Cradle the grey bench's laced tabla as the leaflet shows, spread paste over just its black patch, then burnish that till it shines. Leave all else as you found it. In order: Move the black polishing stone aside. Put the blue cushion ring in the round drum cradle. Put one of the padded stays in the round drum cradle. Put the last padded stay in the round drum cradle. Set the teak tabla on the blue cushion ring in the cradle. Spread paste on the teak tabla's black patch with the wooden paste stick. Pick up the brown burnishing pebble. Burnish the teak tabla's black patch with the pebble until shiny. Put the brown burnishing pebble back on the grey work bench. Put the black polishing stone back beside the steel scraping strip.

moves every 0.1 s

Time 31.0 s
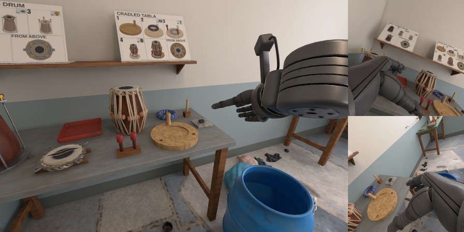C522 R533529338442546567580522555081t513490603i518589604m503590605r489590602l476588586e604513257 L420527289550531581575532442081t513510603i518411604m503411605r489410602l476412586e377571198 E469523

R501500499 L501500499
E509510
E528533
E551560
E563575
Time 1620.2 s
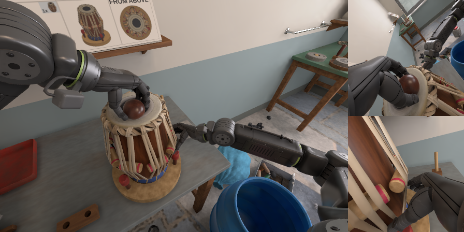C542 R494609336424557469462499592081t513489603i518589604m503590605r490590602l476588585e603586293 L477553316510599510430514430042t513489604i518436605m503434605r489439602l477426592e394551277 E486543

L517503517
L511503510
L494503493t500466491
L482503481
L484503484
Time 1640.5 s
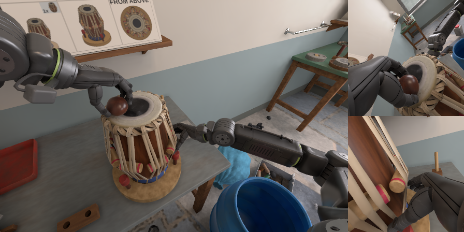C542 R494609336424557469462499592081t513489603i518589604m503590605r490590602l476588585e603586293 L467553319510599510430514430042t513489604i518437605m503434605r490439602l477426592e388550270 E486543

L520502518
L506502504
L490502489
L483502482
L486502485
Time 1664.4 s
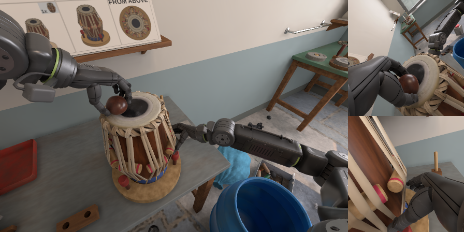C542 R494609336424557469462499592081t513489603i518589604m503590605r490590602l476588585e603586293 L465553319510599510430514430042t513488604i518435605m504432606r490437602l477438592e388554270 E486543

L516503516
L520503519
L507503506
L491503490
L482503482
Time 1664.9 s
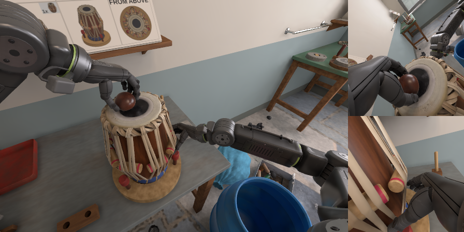C542 R494609336424557469462499592081t513489603i518589604m503590605r490590602l476588585e602586292 L469553323510599510430514430042t513488604i518435605m504432606r490437602l477438592e391553274 E486543

L484503484
L498503498
L511503511
L514503514
L509503508
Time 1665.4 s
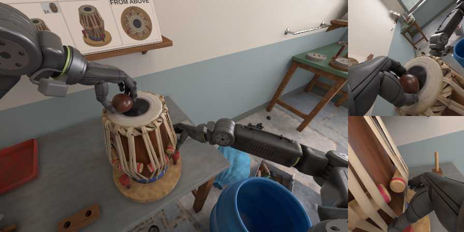C542 R494609336424557469462499592081t513489603i518589604m503590605r490590602l476588585e603586293 L469553323510599510430514430042t513488604i518435605m504432606r490438602l477438592e391553275 E486543

L495503494
L484503484
L487503487
L497503497
L511503511
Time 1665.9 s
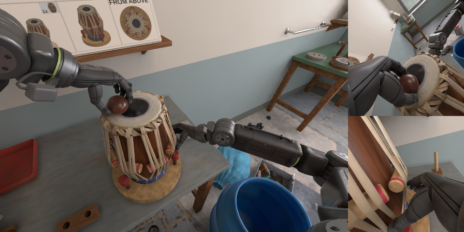C542 R494609336424557469462499592081t513489603i518589604m503590605r490590602l476588585e603586293 L466553320510599510430514430042t513488604i518435605m504432606r490438602l477438592e389554272 E486543

L519503518
L511503510
L496503495
L482503482
L479503479
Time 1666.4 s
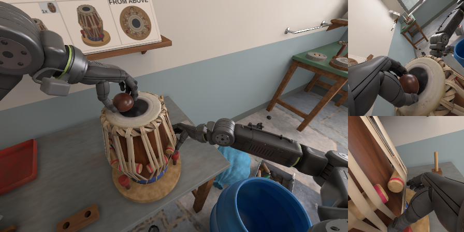C542 R494609336424557469462499592081t513489603i518589604m503590605r490590602l476588585e602586292 L468553321510599510430514430042t513488604i518435605m504432606r490437602l477438592e390554273 E486543

L492503492
L508503508
L517503517
L516503515
L501503501
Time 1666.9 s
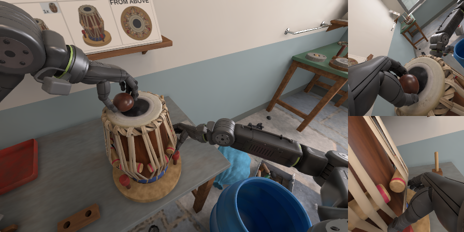C542 R494609336424557469462499592081t513489603i518589604m503590605r490590602l476588585e603586293 L469553323510599509430513430042t513488604i518435605m504432606r490438602l477438592e392554275 E486543

L487503487
L485503484
L490503490
L505503504
L515503515
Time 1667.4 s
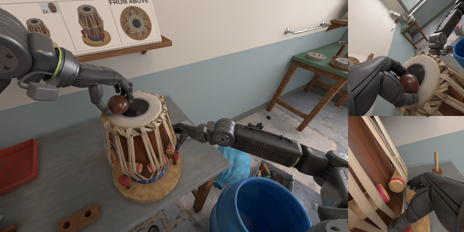C542 R494609336424557469462499592081t513489603i518589604m503590605r490590602l476588585e603586293 L466553320510599510430514430042t513488604i518435605m504432606r490438602l477438592e389554273 E486543

L512503512
L502503502
L488503487
L481503480t500466490i498518496
L488503488
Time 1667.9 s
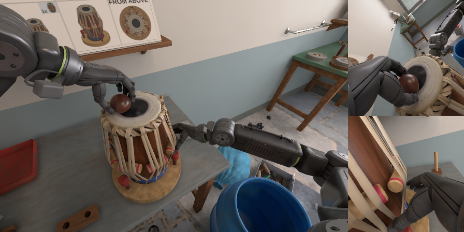C542 R494609336424557469462499592081t513489603i518589604m503590605r490590602l476588585e602586292 L466553320510599510430514430042t513488604i518435605m504432606r490437602l477438592e389554272 E486543

L503503503
L516503516
L520503520
L507503507
L491503491
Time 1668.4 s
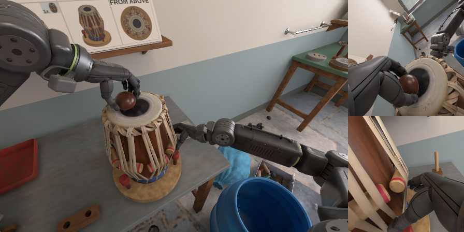C542 R494609336424557469462499592081t513489603i518589604m503590605r490590602l476588585e603586293 L470553324510599509430513430042t513488604i516435605m503432606r490438602l477438592e393554276 E486543

L482503482
L484503483
L498503497500500500500
L512503511
L515503514
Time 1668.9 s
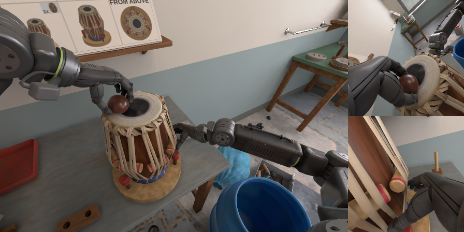C542 R494609336424557469462499592081t513489603i518589604m503590605r490590602l476588585e603586293 L467553321510599510430514430042t512488604i516435605m503432606r489437602l477438592e390555274 E486543

L509503509
L495503495
L484503484
L487503487
L496503496
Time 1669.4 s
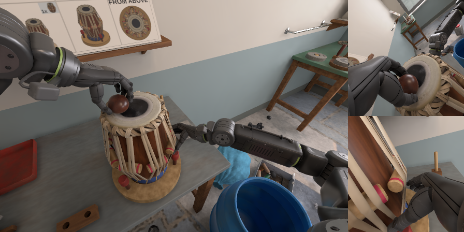C542 R494609336424557469462499592081t513489603i518589604m503590605r490590602l476588585e603586293 L466553320510599510430514430042t512488604i516434605m503432606r489437602l477438592e389555272 E486543

L511503511
L518503518
L511503510
L496503495
L483503483
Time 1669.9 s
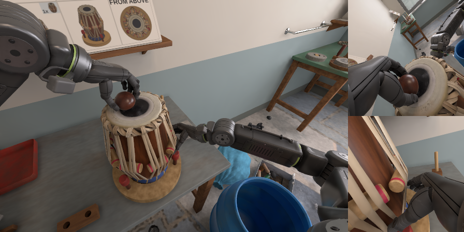C542 R494609336424557469462499592081t513489603i518589604m503590605r490590602l476588585e603586293 L469553323510599510430514430042t512488604i516434605m503432606r489437602l477438592e392554275 E486543

L479503479
L492503492
L507503507
L513503513
hold
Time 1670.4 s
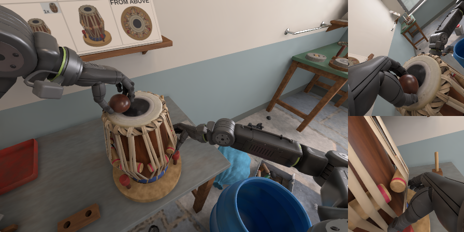C542 R494609336424557469462499592081t513489603i518589604m503590605r490590602l476588585e603586293 L467553322510599510430514430042t512488604i516435605m503432606r489437602l477438592e391555274 E486543

hold
hold
hold
L501499501e500495500
L501496502e499492500
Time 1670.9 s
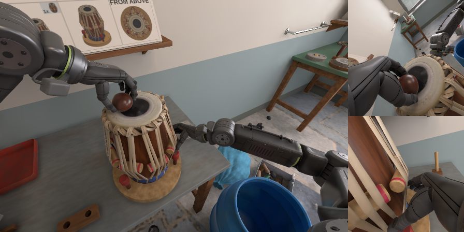C542 R494609336424557469462499592081t513489603i518589604m503590605r490590602l476588585e603586293 L468553323510599510430514430042t512488604i516435605m503432606r489437602l477438592e392554275 E486543

Re500501500 L499496505500501500500e498490498
L498498506e497492497
L497501504e497492496
L498504501e497494496
L499503500
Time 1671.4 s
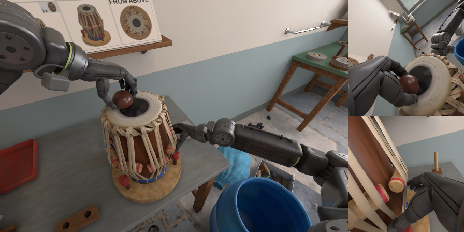C542 R494609336424557469462499593081t513489603i518589604m503590605r490590602l476588585e603586293 L468553325510599510429514430042t512488604i516435605m503432606r489437602l477438592e390550273 E486543

hold
hold
hold
hold
L499500499t501474494i500514497m500509498r501504499e497496497
Lt500491499i500505499m500503499r500502500
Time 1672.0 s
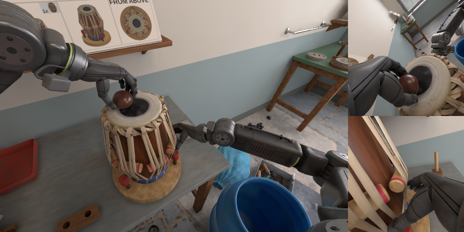C542 R494609336424557469462499592081t513489603i518589604m503590605r490590602l476588585e603586293 L468553325510599510429514431042t512488604i517435605m503432606r489437602l477438592e390550273 E486543

Lt500501500i500499500m500499500r500499500l500499500
Lt500501500i499499500r500498500l500498500
Lt500501500i499498500m500498500r500498500l500497500
L500500499t500502500i499498500m500498500r500497500l500497500
Lt500506499i500495500m500494500r500493500l500493500
Lt500507500i501492500m500494500r500492500l501491500
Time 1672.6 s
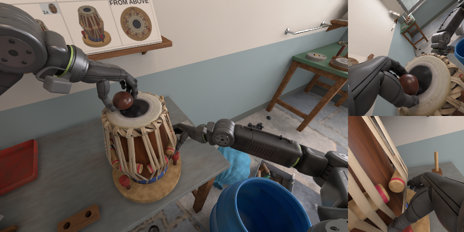C542 R494610336424557469462499592081t513489603i518589604m503590605r490590602l476588585e603586292 L468554325510599510429514430048t513491604i516431605m503429606r489434602l477435592e389550272 E486543

Lt500504500i501495500m500497500
Lt500501500i501499500m500501499
Lt500498500m500502500l500498500
hold
Lm500501500
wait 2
L499498500
Le499494498
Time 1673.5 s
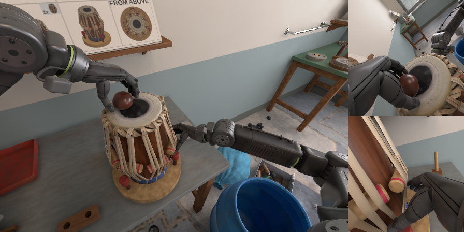C542 R494610336424557469462499592081t513489603i518589604m503590605r490590602l476588585e603586292 L468554325510599510430514430055t512495604i517427605m503427605r489427602l477425592e390549272 E486543

L499498500
hold
hold
L500499499
Lt500496500i500503500m500503500r500503500l500502500
Lt500494500i500505500m500505500r500505500l500504500
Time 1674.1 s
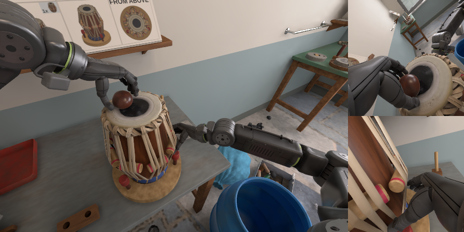C542 R494609336424557469462499592081t513489603i518589604m503590605r490590602l476588585e603586292 L467553325510599510430514430054t512494604i517427605m503427605r489427602l477426592e389547272 E486543

Lm500505500
Lt500495500i500505500m500505500r500505500l500504500
Lt500501500i500505500m500502500r500505500l500504500
Lt500501500i500505500m500499500r500505500l500504500
Lt500494500i500502500m500502500r500504500l500505500
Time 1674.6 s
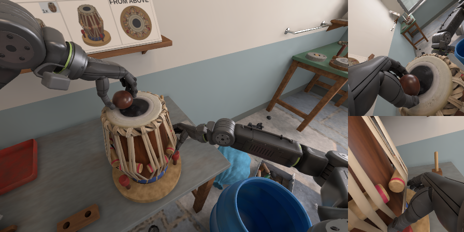C542 R494609336424557469462499592081t513489603i518589604m503590605r490590602l476588585e603586292 L467553325510599510430514430047t513492604i517434605m503432605r489435602l477433592e389547272 E486543

Lt501479497i500507499m500505499l500503500
Lt502468492i500513497m500509498
Lt503466491i500517497m500510498
Li500519496m501512497r501506499l500501500
Lt502468491i499520496m501513497l500502500
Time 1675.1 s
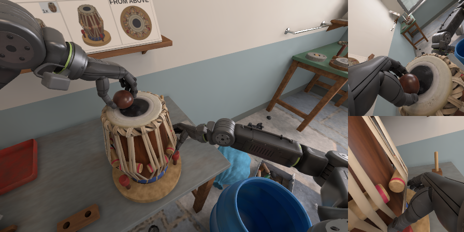C542 R494609336424557469462499592081t513489603i518589604m503590605r490590602l476588585e603586292 L467553325510599510430514430042t513487604i518433605m503431605r489437603l477436592e389547272 E486543

hold
Lt502467490i499519496
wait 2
L500500499500499499500
L500501499
L500502499
hold
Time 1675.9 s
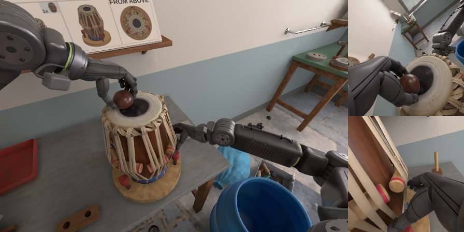C542 R494609336424557469462499592081t513489603i518589604m503590605r490590602l476588585e603586293 L467553325510599510430514430042t513488604i518434605m503432605r490438602l477437592e389547272 E486543

L494502494
L484502485
hold
L498502499
L513503512
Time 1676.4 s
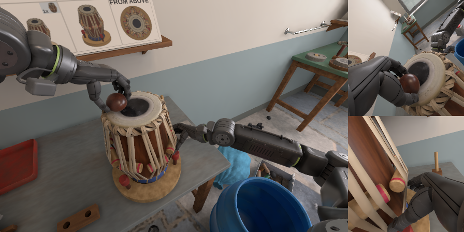C542 R494609336424557469462499592081t513489603i518589604m503590605r490590602l476588585e603586293 L465553323511599510430515430042t514488604i518434605m503432605r490438602l477437592e387548269 E486543

L521503520
L514502512
L497503496
L485503484
L483503483
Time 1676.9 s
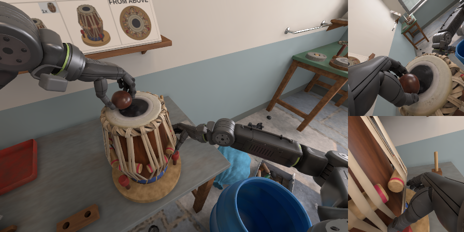C542 R494609336424557469462499592081t513489603i518589604m503590605r490590602l476588585e603586292 L466553324511599510430515430042t514488604i518434605m503432605r490438602l477437592e388548271 E486543

L493502493
L508502508
L515503514
L512503510
L499503498t500467490
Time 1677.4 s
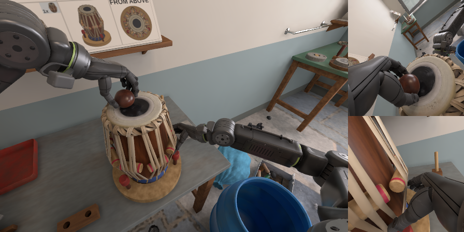C542 R494609336424557469462499592081t513489603i518589604m503590605r490590602l476588585e603586293 L468553327510599510430514430042t514488604i518435605m503433605r490438602l477437592e390548273 E486543

L485503485
L484503484
L493502493
L507503507
L519503519
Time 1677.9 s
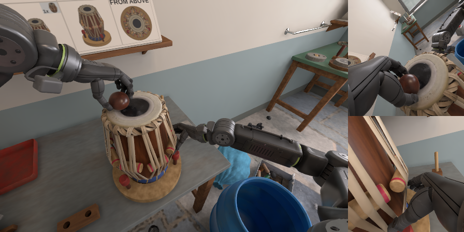C542 R494609336424557469462499592081t513489603i518589604m503590605r490590602l476588585e603586293 L465553324511599510430515430042t513488604i518435605m503432605r490438602l477437592e388549270 E486543

hold
L502503501
L487503486
L479503478
L486503485
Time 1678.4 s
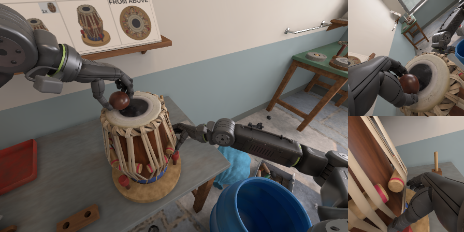C542 R494609336424557469462499592081t513489603i518589604m503590605r490590602l476588585e603586292 L465553324511599510430515430042t513488604i518435605m503432605r490438602l477437592e387549270 E486543

L503503502
L514503514
L516503516
L507503506
L491503490
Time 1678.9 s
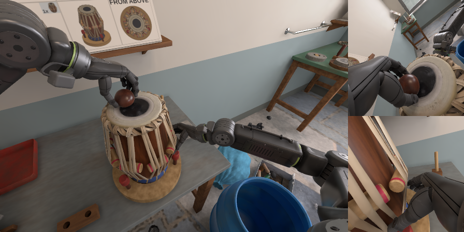C542 R494609336424557469462499592081t513489603i518589604m503590605r490590602l476588585e603586293 L468553327510599510430514430042t512489604i518435605m503433605r490438602l477437592e390549273 E486543

L485503484
hold
L500503500
L514503514
L516503515
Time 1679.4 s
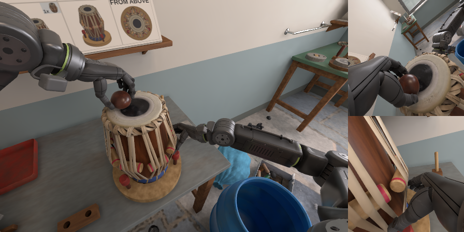C542 R494609336424557469462499592081t513489603i518589604m503590605r490590602l476588585e603586293 L467553326511599510430514430042t512488604i518435605m503432605r490438602l477437592e389549272 E486543

L507503506
L498503496t503466490i498518496m501511498
L495503494
hold
hold
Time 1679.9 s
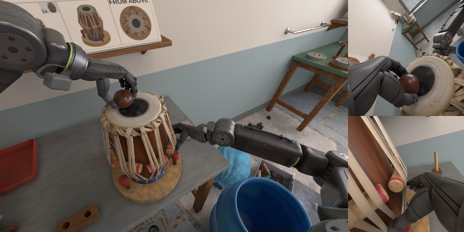C542 R494609336424557469462499592081t513489603i518589604m503590605r490590602l476588585e603586292 L467553326511599510430515430042t513488604i517434605m504432605r489438602l477437592e389549272 E486543

hold
hold
L493503493
L483503484499500501500
L484503484
L496503496
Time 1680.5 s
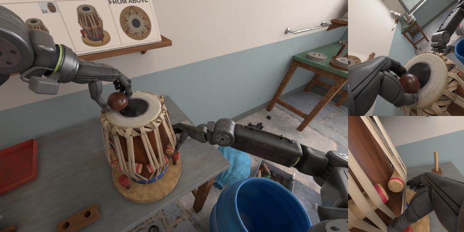C542 R494609336424557469462499592081t513489603i518589604m503590605r490590602l476588585e603586292 L464553323510599510430514430042t513488604i517434605m504432605r489438602l477437592e386550269 E486543

L510503510
L520503520
L515503515
L499503498
L486503485
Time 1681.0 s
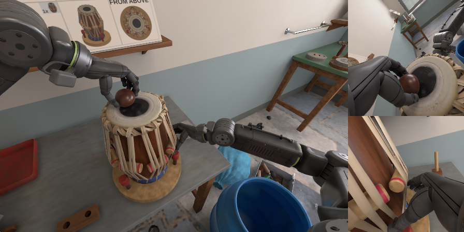C542 R494609336424557469462499592081t513489603i518589604m503590605r490590602l476588585e603586293 L468553327510599509430513430042t514488604i517434605m504432605r489438602l477437592e391549274 E486543

L481503480
L489503489
L505503505
L514503514
L514503513
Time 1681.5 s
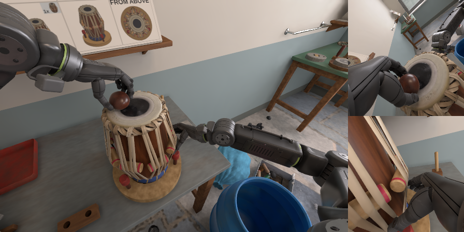C542 R494609336424557469462499592081t513489603i518589604m503590605r490590602l476588585e603586293 L466553325510599510430514430042t514488604i517434605m504432605r489438602l477437592e389550273 E486543

L503503502
L488503487t500467490r501505499
L484503484
L490503490
L504503503
